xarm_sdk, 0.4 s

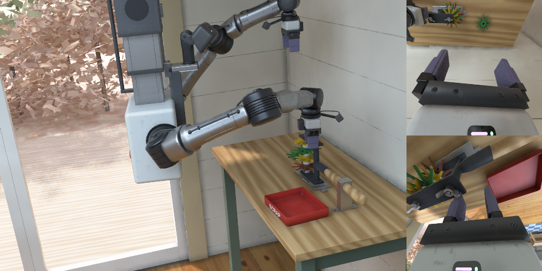R 575 -128 192, 0 0 -100, -8 -100 0, 40. L 570 125 508, 0 0 -100, 0 100 0, 94. Base. Camera 112 -1828 868, 4 94 -33, 99 -7 -10
right.set_servo_cartesian([574.6, -127.8, 191.7, -179.7, 0.1, -4.5])
right.set_gripper_position(363)
left.set_servo_cartesian([570.0, 124.7, 508.4, -180.0, 0.0, -179.9])
left.set_gripper_position(850)
base.move(0.0, 0.0, 0.0)

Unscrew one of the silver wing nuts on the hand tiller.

right.set_servo_cartesian([624.4, -128.4, 192.3, -179.8, 0.1, -4.7])
right.set_gripper_position(361)
left.set_servo_cartesian([570.2, 124.7, 508.7, -180.0, 0.0, -179.9])
base.move(0.1, 0.0, 0.0)
